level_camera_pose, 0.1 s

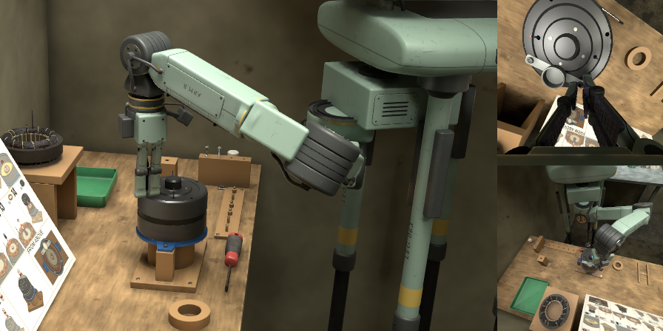R -152 586 1388, 1 100 1, 40 0 -91, 8. Base. Camera 768, 2 36 93, 100 -6 0
R462646597501600501540500409008 B500500500

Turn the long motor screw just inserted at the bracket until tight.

R462646598500600500497500400006
